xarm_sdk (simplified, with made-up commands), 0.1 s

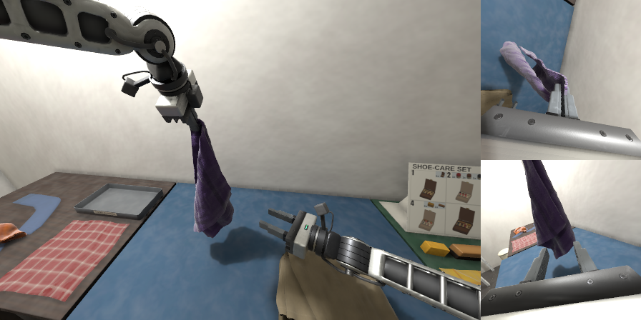R 466 -97 1009, 61 79 -10, 79 -61 0, 47. L 557 104 1266, 57 -11 -82, 80 -15 58, 3. Base. Head -2 28. Camera 131 -3 1384, 88 -3 -47, -4 -100 0
right.set_servo_cartesian([465.6, -97.4, 1008.7, 178.5, -84.3, 54.0])
right.set_gripper_position(364)
left.set_servo_cartesian([557.5, 103.5, 1265.5, 144.9, 0.1, 79.4])
left.set_gripper_position(23)
base.move(0.0, 0.0, 0.0)
head.move(-2.0, 28.0)

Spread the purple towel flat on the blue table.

right.set_servo_cartesian([465.5, -97.5, 1009.0, 178.5, -84.3, 54.0])
left.set_servo_cartesian([557.4, 103.5, 1265.7, 144.8, 0.0, 79.2])
left.set_gripper_position(2)
